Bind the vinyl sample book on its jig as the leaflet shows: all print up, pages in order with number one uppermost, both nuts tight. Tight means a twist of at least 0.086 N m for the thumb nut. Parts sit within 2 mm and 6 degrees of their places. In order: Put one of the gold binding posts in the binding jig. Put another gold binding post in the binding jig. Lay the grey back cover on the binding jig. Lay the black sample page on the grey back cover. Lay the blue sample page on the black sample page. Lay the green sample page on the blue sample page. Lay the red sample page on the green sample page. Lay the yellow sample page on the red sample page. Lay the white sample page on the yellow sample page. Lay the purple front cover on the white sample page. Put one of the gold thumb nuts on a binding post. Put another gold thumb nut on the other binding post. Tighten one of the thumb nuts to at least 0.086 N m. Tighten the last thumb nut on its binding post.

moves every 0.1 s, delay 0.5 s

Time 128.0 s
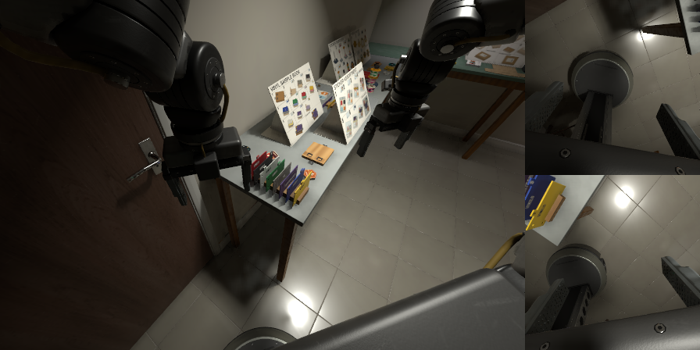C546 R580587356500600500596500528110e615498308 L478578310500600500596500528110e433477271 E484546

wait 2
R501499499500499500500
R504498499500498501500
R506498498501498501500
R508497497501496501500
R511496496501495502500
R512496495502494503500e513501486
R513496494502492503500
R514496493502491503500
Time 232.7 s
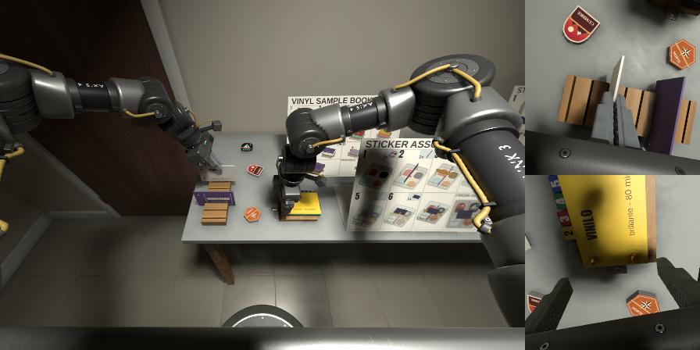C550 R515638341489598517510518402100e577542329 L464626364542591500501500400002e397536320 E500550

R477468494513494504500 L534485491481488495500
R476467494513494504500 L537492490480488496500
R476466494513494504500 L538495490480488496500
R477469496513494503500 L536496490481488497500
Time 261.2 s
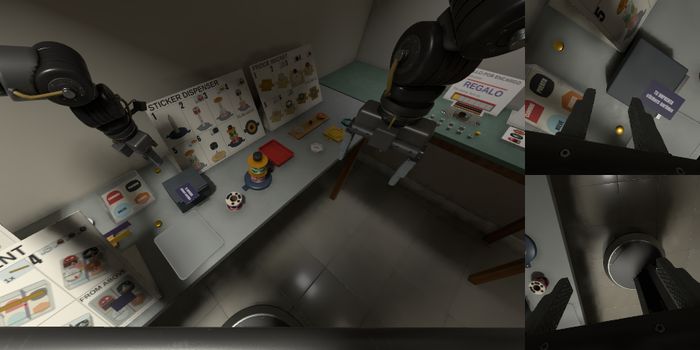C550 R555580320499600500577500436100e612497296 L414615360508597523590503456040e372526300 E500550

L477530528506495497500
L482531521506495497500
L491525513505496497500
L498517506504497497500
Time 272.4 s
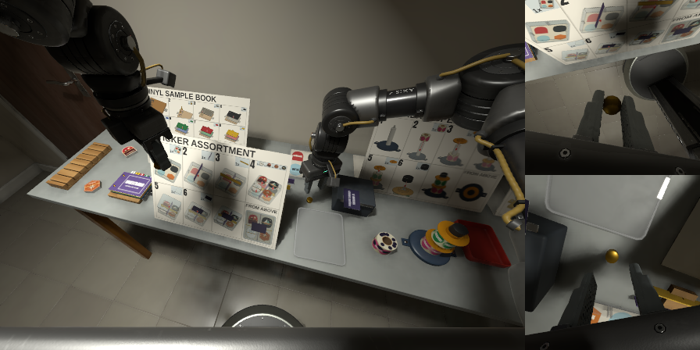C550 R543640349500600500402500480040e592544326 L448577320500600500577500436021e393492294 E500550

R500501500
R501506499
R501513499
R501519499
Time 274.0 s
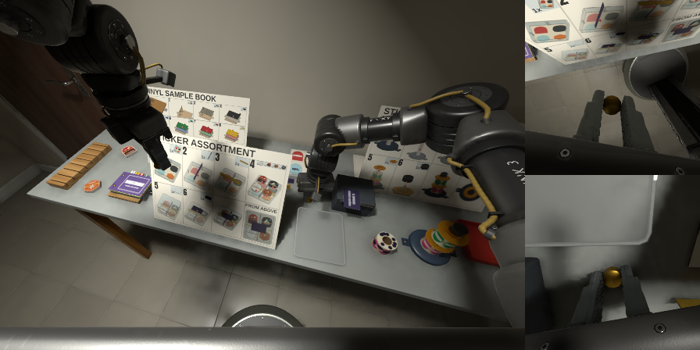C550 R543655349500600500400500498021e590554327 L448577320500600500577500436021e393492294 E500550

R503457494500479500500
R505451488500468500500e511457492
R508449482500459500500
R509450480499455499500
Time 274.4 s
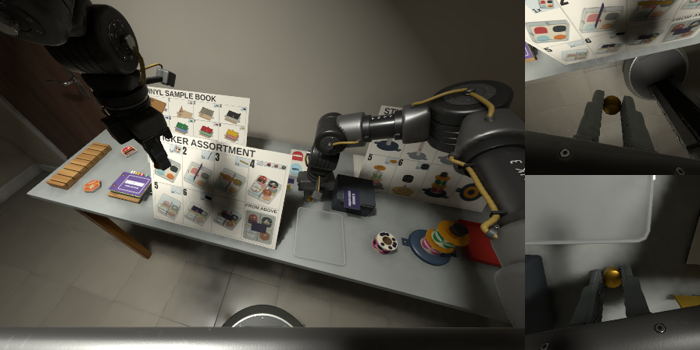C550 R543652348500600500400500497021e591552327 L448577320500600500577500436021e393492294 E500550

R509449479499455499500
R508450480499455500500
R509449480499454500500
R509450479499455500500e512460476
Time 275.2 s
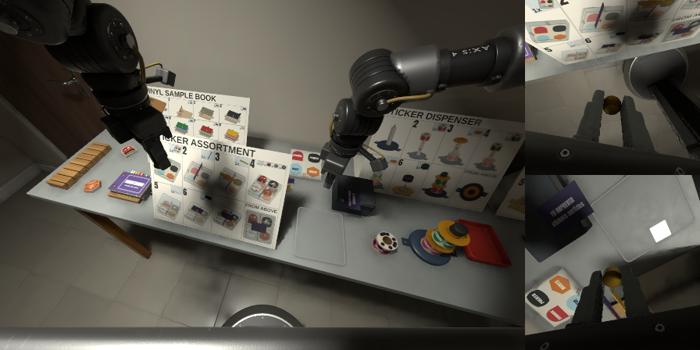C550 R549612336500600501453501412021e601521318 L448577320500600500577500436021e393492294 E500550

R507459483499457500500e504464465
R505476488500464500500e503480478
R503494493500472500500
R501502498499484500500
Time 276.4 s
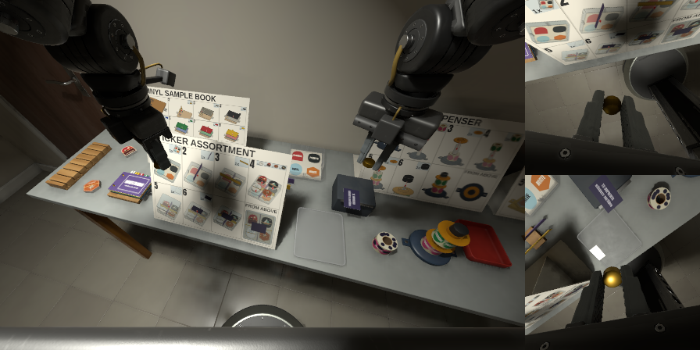C550 R555577320500600500577500436021e611492293 L448577320500600500577500436021e393492294 E500550

R498499500 B501500532
L498500499 B501500539
B501500547
R499500500 B502500552
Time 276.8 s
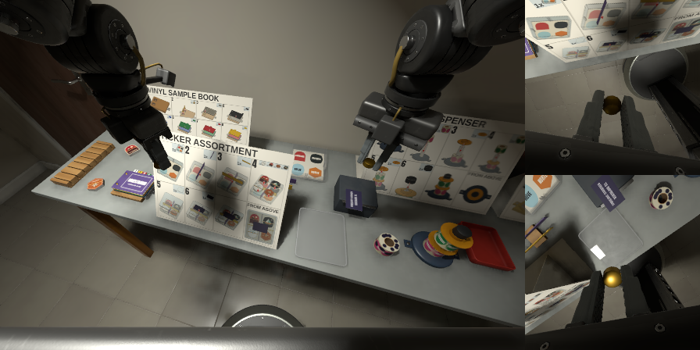C550 R555577320500600500577500436021e610493293 L448577320499600500577500436021e393492294 E500550

B502500558
B502500562
B502500567
R499499499 B502500572
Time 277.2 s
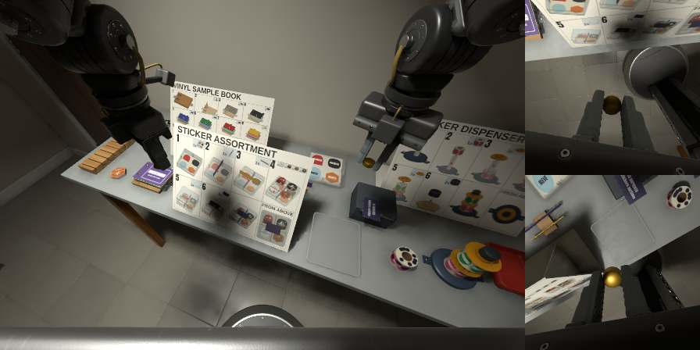C550 R555577320500600500577500436021e610492293 L448577320499600500577500436021e393492294 E500550

B502500575
B502500578
L499500499 B502500579
R500500500 B502500581
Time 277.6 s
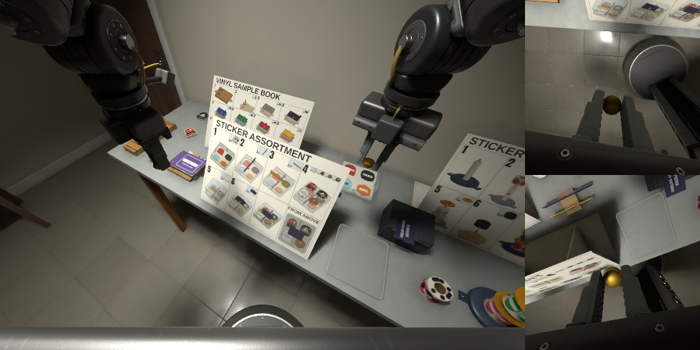C550 R555577320500600500577500436021e612492290 L448577320500600500577500436021e395492296 E500550

B502500582
B503500583
B503500583
B502500580
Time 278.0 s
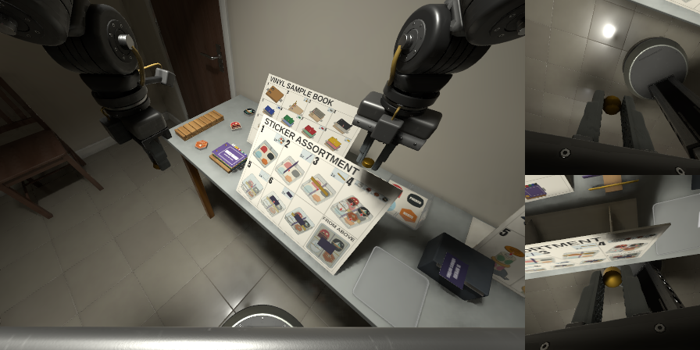C550 R555577320500600500577500436021e610492293 L448577320500600500577500436021e393492293 E500550

B502500577
B502500576
B502500572
B502500569
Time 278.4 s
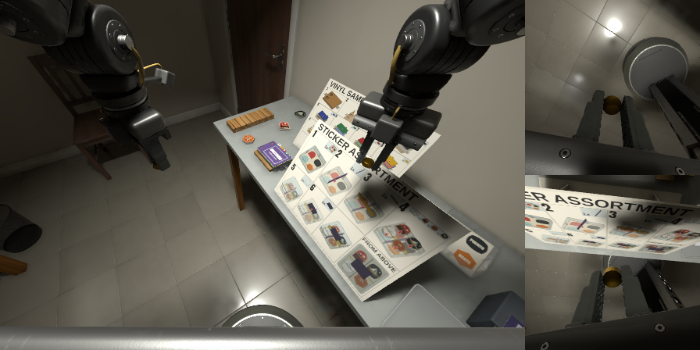C550 R555577321500600500577500436021e610492294 L448577320500600500577500436021e393492293 E500550

B502500564
B502500558
L501499500 B502500553
B501500547
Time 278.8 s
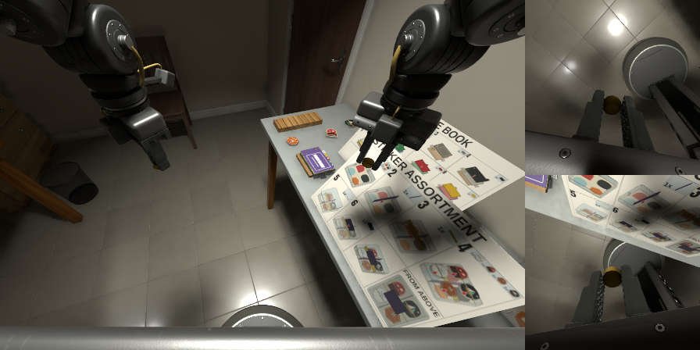C550 R555577321500600500577500436021e610492294 L448577320500600500577500436021e393492293 E500550

R501500499 B501500540
B501500535
B501500527
L501500500 B501500520
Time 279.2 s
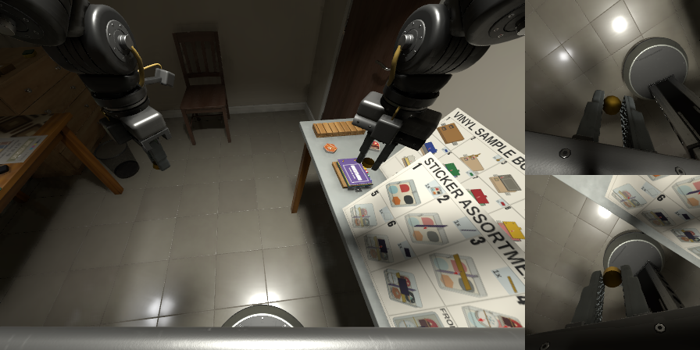C550 R555577321500600500577500436021e610492294 L448577320500600500577500436021e393492293 E500550

B501500512
R502500499 L502500500
B503500500
L501499500 B508500498
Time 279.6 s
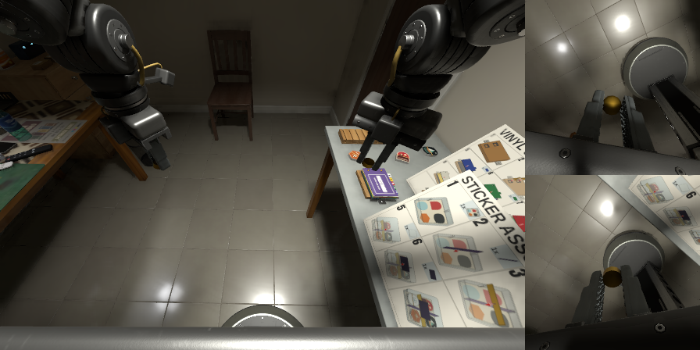C550 R555577320500600500577500436021e611492292 L448577320500600500577500436021e394492295 E500550

B514500498
B519500498
B525500497
R500500502 B531500497
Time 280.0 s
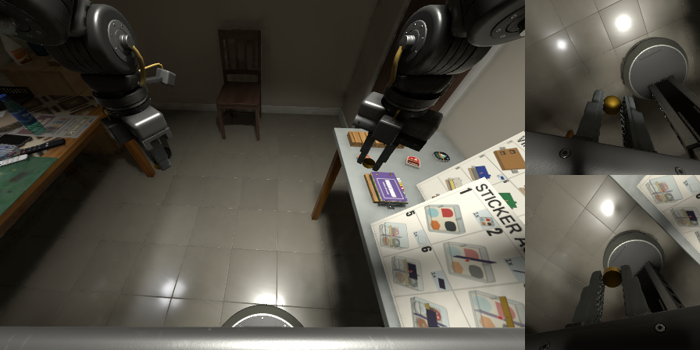C550 R555577320500600500577500436021e611493294 L448577320500600500577500436021e393492294 E500550

B536500497
B541500496
B546500495
B550500495
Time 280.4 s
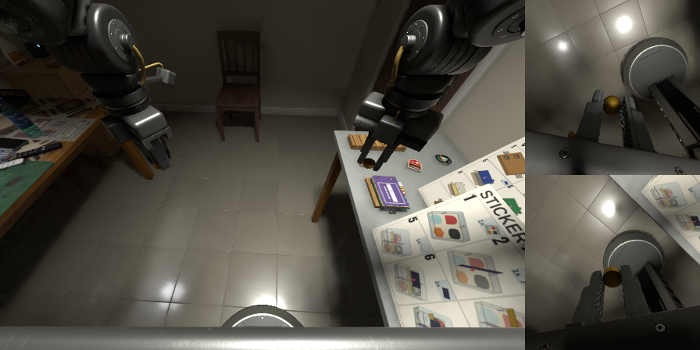C550 R555577320500600500577500436021e611493294 L448577320500600500577500436021e393492294 E500550

B554500495
B558500495
B561500495
B565500495
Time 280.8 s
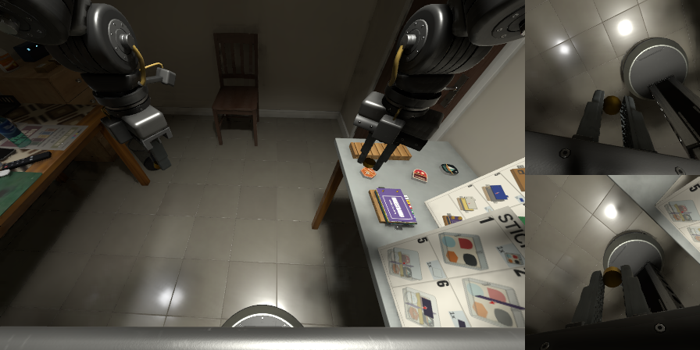C550 R555577320500600500577500436021e611493294 L448576320500600500577500436021e393492294 E500550

B568500494
B569500494
B570500494
B573499494
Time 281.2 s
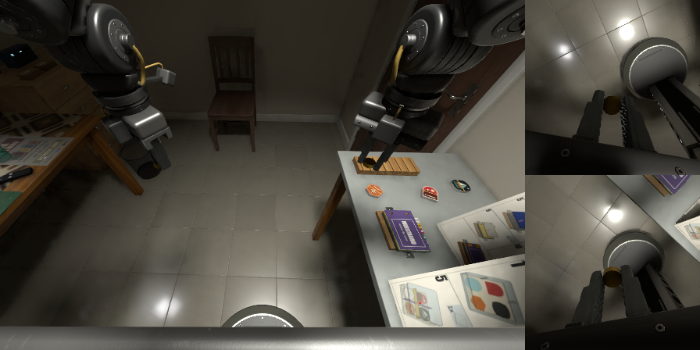C550 R556577320500600500577500436021e611493293 L448577320500600500577500436021e393492294 E500550

B572499493
B572500495
R500500500 B572500496
B572500494
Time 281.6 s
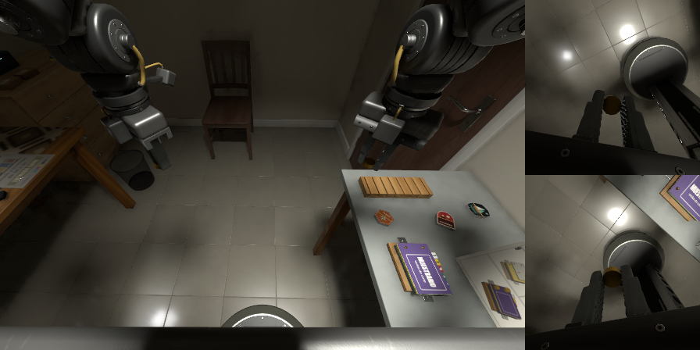C550 R556577320500600500577500436021e611493294 L448577320500600500577500436021e393492294 E500550

B570499493
B569499494
B566500496
B564500497
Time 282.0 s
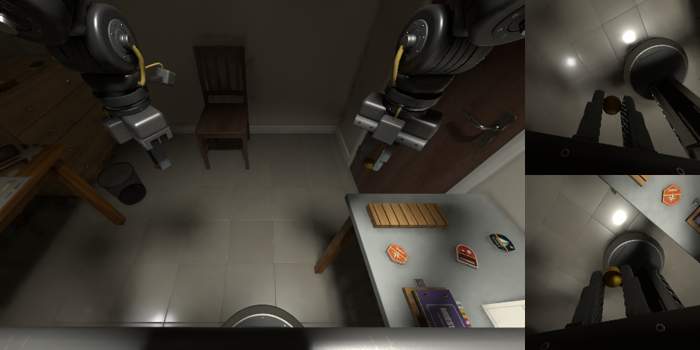C550 R555577320500600500577500436021e610492289 L448577320499600500577500436021e393492289 E500550

B562500495
B557500494
B555500495
B550500495
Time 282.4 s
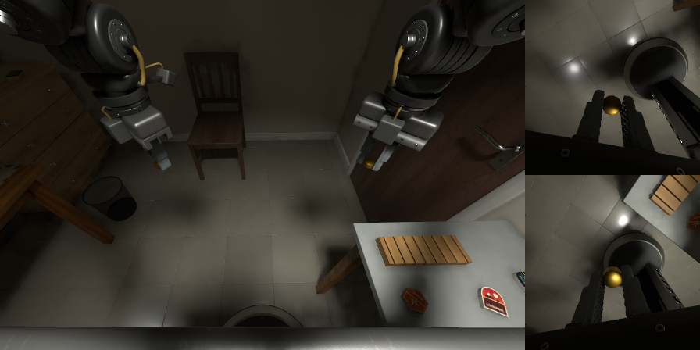C550 R555577320500600500577500436021e611492289 L448577320500600500577500436021e393492290 E500550

B545500496
B541500497
B536500497
B531500497
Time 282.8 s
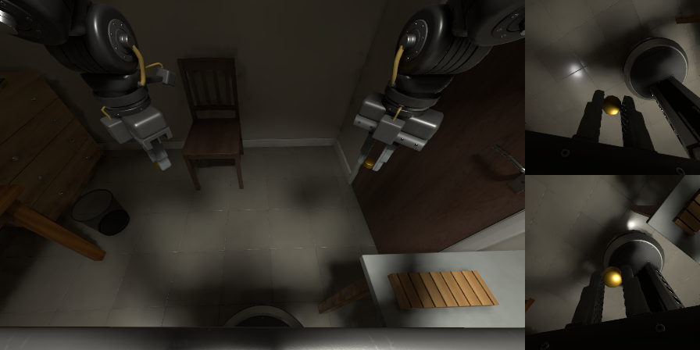C550 R555577320500600500577500436021e611492293 L448577320500600500577500436021e393492293 E500550

B525500498
B520500498
B514500499
B508500500
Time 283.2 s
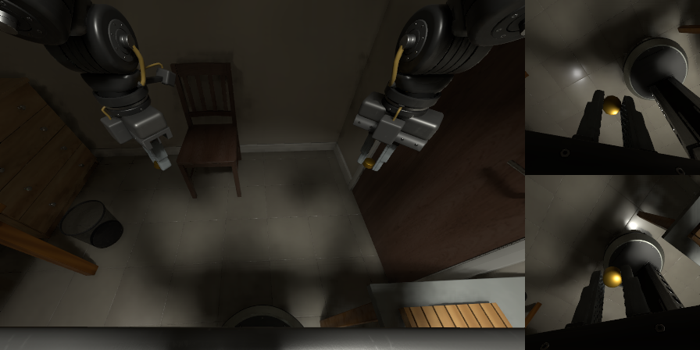C550 R555577320500600500577500436021e611492293 L448577320500600500577500436021e393492293 E500550

B503500500
B500500496
B498500490
B497500482
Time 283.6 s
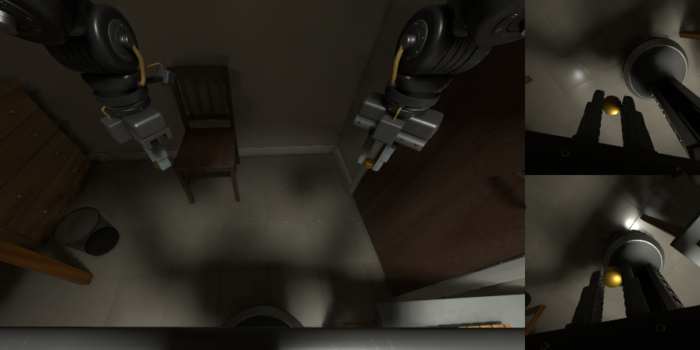C550 R555577320500600500577500436021e611492293 L448577320500600500577500436021e393492293 E500550

B497500475
B496500468
L501500500 B495500462
R501500499 B495500455
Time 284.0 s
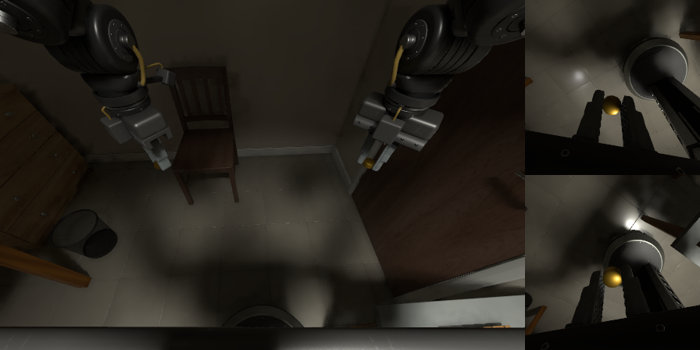C550 R556577320500600500577500436021e611492293 L448577320500600500577500436021e394492294 E500550

L501499499 B494500449
B493500444
R501500499 B493500439
B492500434
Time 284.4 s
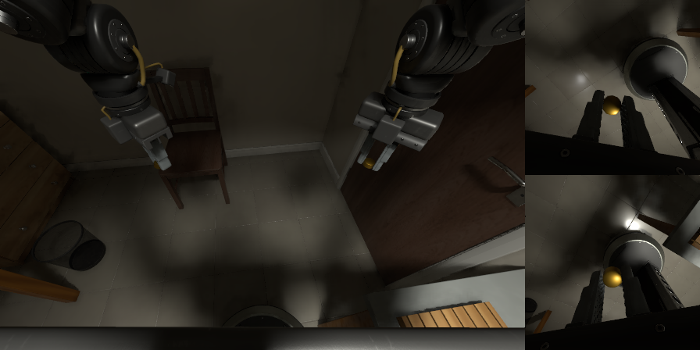C550 R555577320500600500577500436021e611492293 L448577320500600500577500436021e393492293 E500550

L501500500 B492500431
R500499499 B491500426
B491500424
B490500420
